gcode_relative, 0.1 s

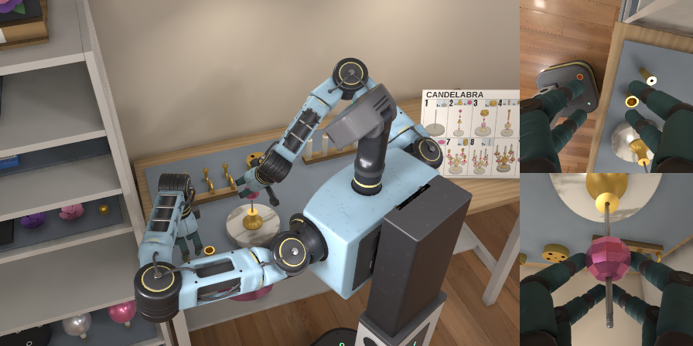R 438 33 189, 60 -7 -79, 14 99 1, 39, tips 19 -26 131, 19 30 132, -19 7 127, -19 -7 127. L 382 302 179, -1 0 -100, 97 -22 -1, 44, tips 18 30 131, 19 -30 131, -19 -30 131, -19 30 131. Base. Camera -455 731 1285, 57 -47 -68, -65 -76 -3

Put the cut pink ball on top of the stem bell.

T1 G91 G1 X0.1 Y0.4 Z-8.0 A-0.2 B-0.5 C0.0 S24.7
